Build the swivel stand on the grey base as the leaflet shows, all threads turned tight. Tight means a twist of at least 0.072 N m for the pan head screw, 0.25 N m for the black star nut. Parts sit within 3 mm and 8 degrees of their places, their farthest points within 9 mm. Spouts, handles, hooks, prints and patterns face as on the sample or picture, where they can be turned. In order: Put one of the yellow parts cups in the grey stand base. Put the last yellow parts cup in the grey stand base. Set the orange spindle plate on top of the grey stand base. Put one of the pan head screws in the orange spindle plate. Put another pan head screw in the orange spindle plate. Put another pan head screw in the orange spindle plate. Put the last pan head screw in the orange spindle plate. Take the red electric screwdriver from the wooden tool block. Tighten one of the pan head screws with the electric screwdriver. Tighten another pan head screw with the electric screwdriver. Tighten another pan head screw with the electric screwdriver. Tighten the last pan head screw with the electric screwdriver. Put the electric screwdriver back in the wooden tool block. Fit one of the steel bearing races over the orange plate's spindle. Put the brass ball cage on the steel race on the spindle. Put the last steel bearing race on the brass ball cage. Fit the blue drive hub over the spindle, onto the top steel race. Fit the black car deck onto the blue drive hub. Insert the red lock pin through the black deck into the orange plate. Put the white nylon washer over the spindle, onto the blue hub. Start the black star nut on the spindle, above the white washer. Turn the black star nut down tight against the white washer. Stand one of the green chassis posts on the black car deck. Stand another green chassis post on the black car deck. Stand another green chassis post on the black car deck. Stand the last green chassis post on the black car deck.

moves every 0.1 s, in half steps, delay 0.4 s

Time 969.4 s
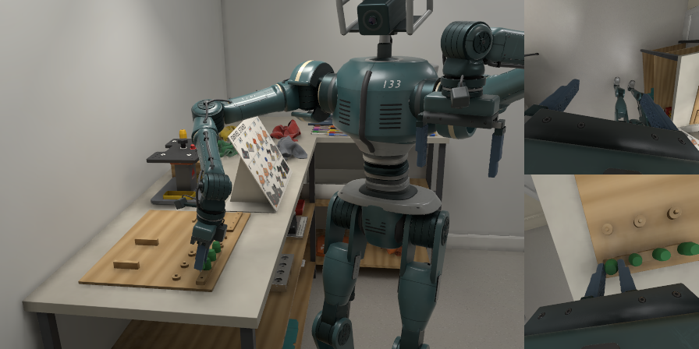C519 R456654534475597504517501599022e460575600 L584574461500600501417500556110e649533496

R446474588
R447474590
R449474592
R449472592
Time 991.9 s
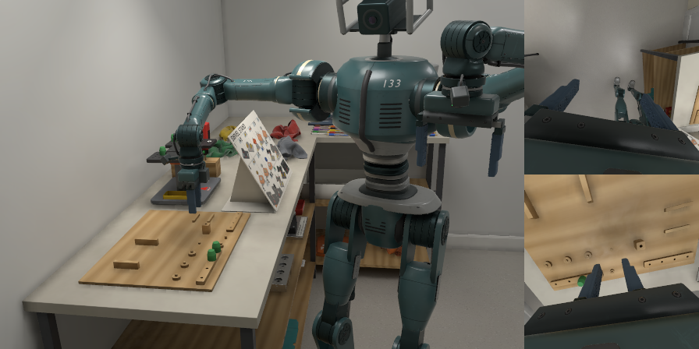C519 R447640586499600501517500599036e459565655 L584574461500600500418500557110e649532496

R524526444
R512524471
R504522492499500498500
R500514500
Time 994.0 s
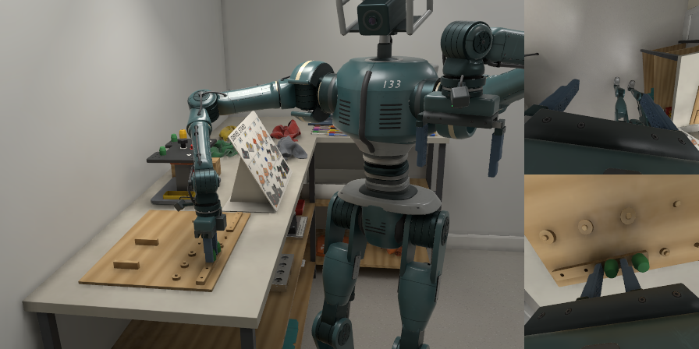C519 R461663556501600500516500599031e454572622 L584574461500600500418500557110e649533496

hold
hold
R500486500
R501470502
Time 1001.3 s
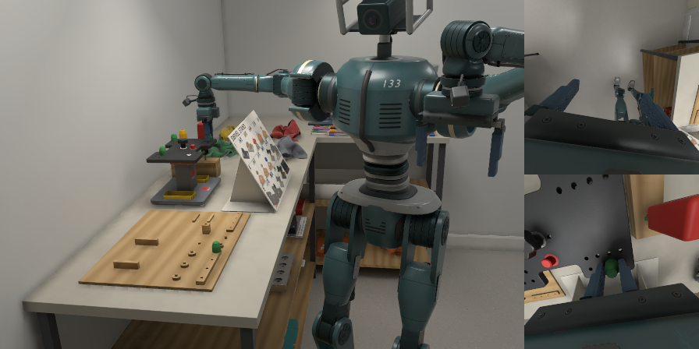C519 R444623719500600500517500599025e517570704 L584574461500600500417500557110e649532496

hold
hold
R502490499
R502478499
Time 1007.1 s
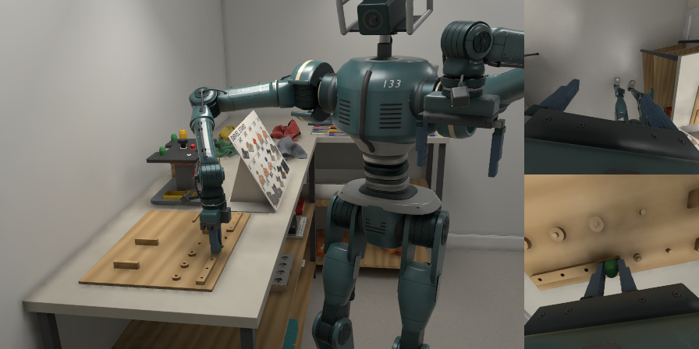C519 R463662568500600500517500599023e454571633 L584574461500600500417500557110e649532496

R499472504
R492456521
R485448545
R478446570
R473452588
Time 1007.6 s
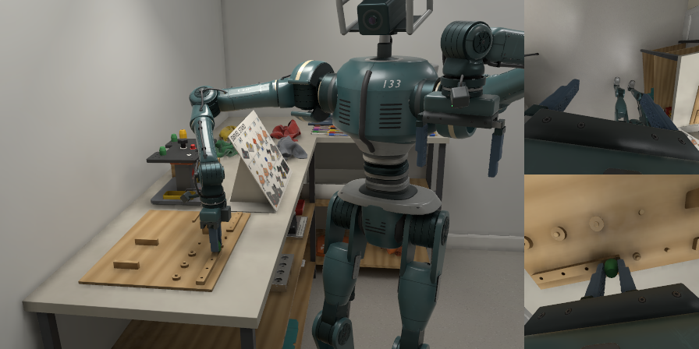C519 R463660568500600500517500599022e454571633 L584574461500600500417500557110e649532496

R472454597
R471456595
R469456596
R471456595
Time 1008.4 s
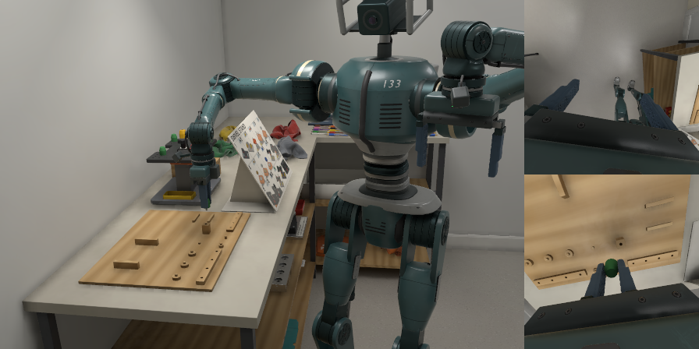C519 R453640600500600499517501599022e466566669 L584574461500600501417500557110e649532496

R469454596
R471454595
R471458595e547510529
R469460596e538510521
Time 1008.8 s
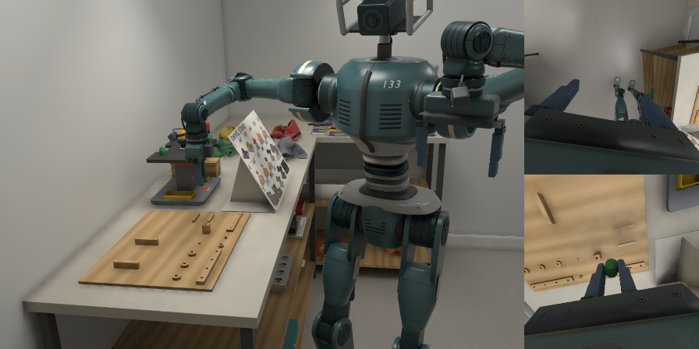C519 R447630621500600499517501599023e480568686 L584574461500600501418500557110e649533496

R468468598e538504521
R469476602e533500517
R467486603e524502511
R469494600
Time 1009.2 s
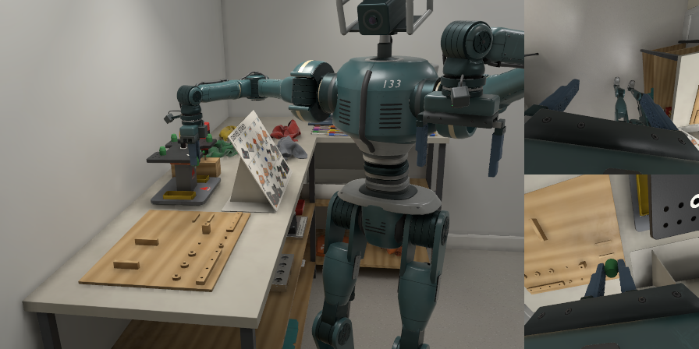C519 R441620642500600499517501599023e492570695 L584574461500600500418500557110e649532496

R474504584
R481508565
R488516535
R495520512
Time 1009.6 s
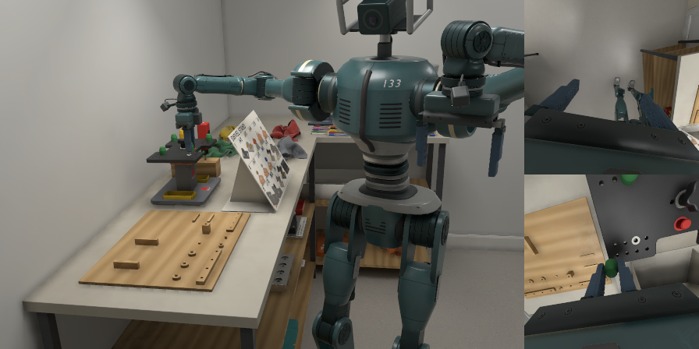C519 R434615664500600500517501599023e499571698 L584574461500600500418500557110e649532496

R500514500
hold
hold
hold
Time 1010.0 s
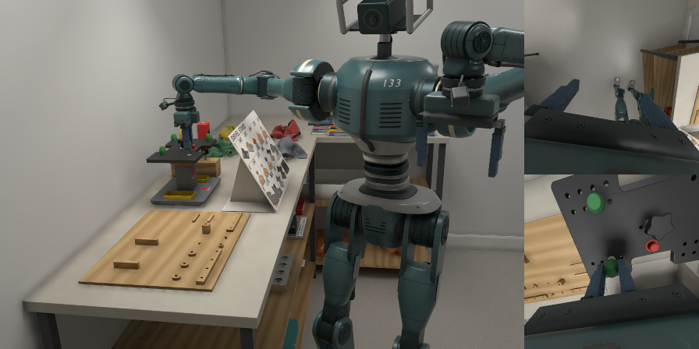C519 R431618676499600500517500599023e501571699 L584574461500600500417500557110e649532496

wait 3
R500506500
R500512500
R500514500
R500510500
R500508500
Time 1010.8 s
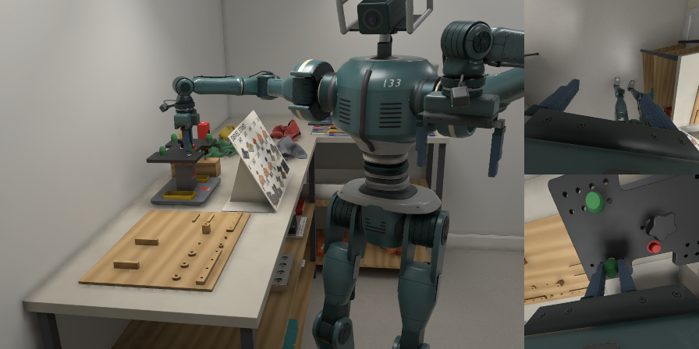C519 R431619676499600500517500599023e502571699 L584574461500600500417500557110e649532496

hold
hold
hold
R500512500
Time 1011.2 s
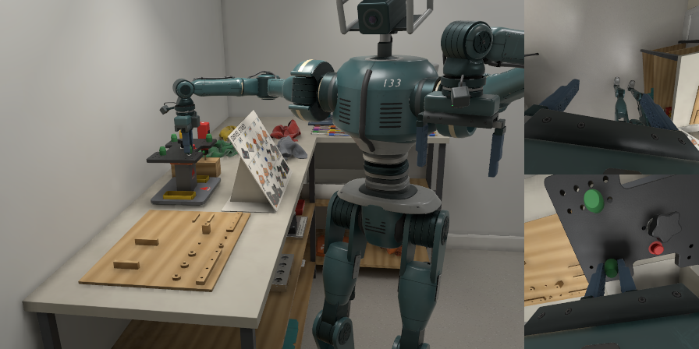C519 R431621676499600500517500599023e502571699 L585574461500600500418500557110e649532496

R498518501
R498522501
R500522500
hold
R500518500
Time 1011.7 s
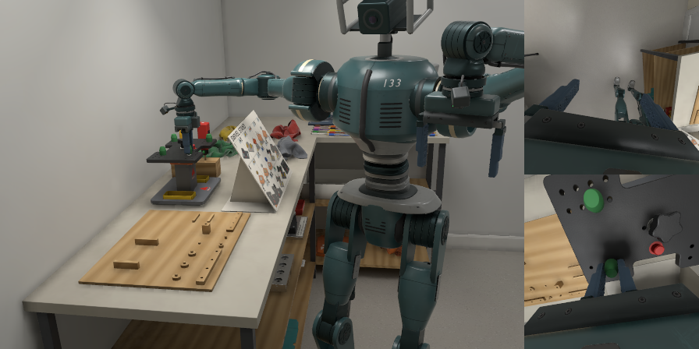C519 R431622676499600500517500599023e502571699 L585574461500600500418500557110e649532496

hold
hold
R500508500
R500498500
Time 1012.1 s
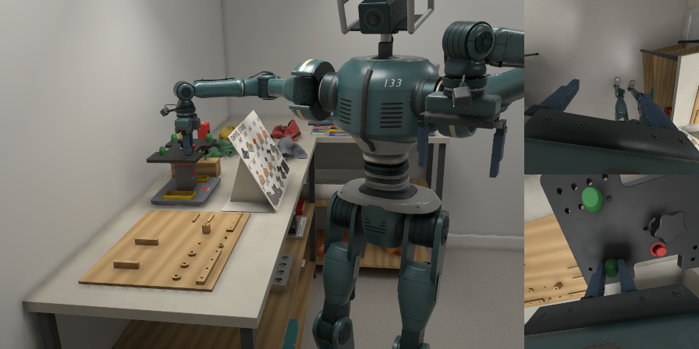C519 R431623676498600500517500599023e502571699 L585574461500600500418500557110e649532496

R500496500
hold
hold
R499496498500500500510
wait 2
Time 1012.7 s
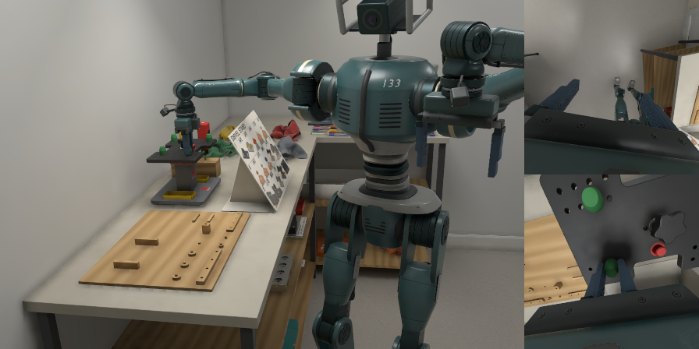C519 R431623676499600500517500599023e502571699 L584574461500600500417500557110e649532496

hold
hold
hold
R501490502e500506500
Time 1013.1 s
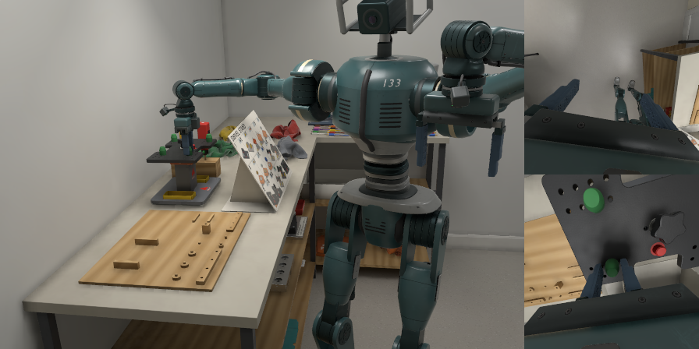C519 R431622675499600500517500599033e502571699 L584574461500600500418500557110e649532496

R501478502
R500468500
R501462502500500500540
R502456520500500500540
R502450541500500500540e508468506
R504442553500500500540e513452507 Le500500500
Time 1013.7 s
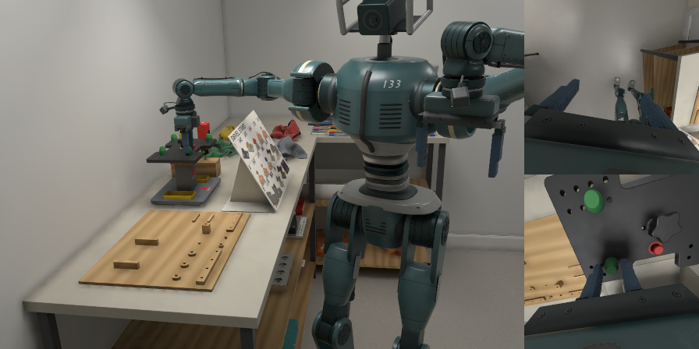C519 R431620676499600500517500599033e502572699 L585574461500600501417500556110e649533496

R503438558500500500536e512448505
R503440556e511450503
R504444551e506456500
R504456541e506460498
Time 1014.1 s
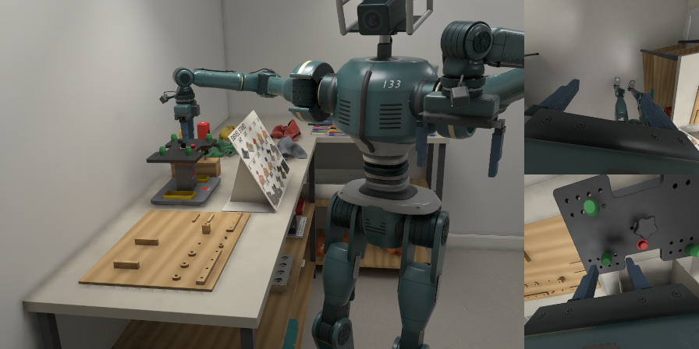C519 R431610680499600500517500599054e503568700 L584574461500600500417500557110e649533496

R503470529e503462497
R500484515e501476497
hold
hold
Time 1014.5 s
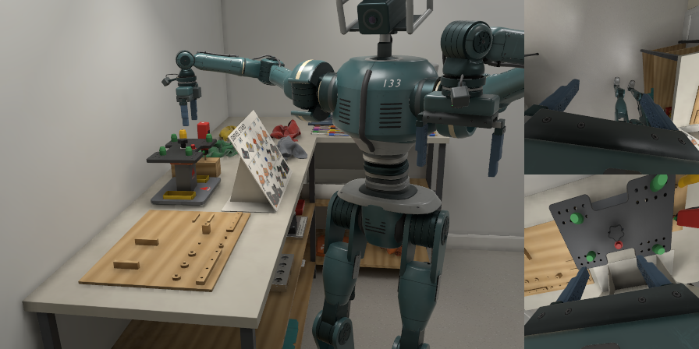C519 R432597692499600500517500599090e505557701 L584574461500600500418500557110e649532496

hold
hold
hold
hold
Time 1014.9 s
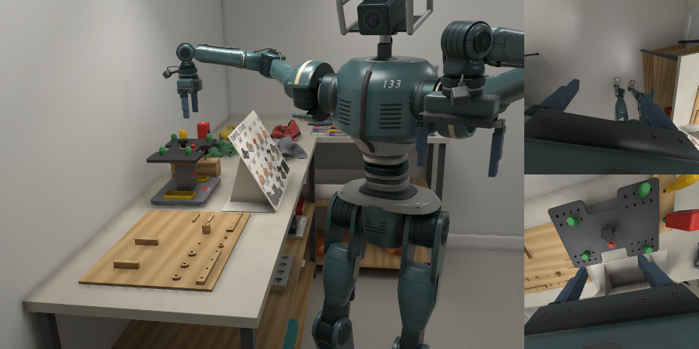C519 R432593696499600500517500599090e506552700 L584574461500600500417500557110e649532496

hold
hold
hold
hold
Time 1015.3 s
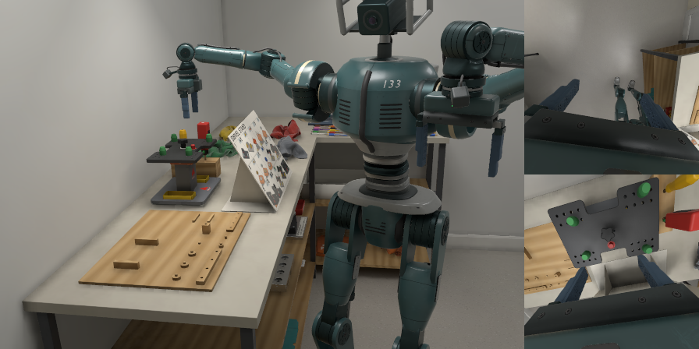C519 R432593696499600500517500599090e506552700 L584574461500600500418500557110e649532496

hold
hold
hold
hold
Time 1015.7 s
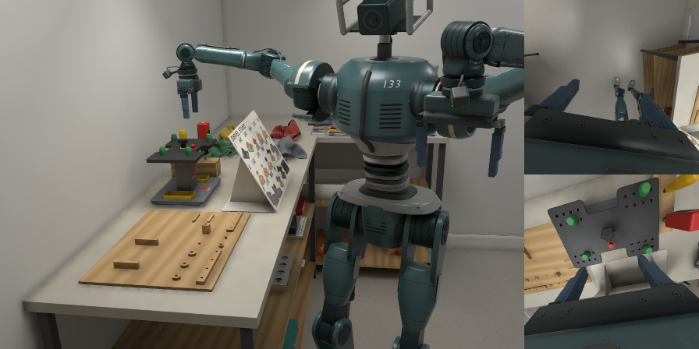C519 R432593696499600500517500599090e506552700 L584574461500600500418500557110e649532496

done
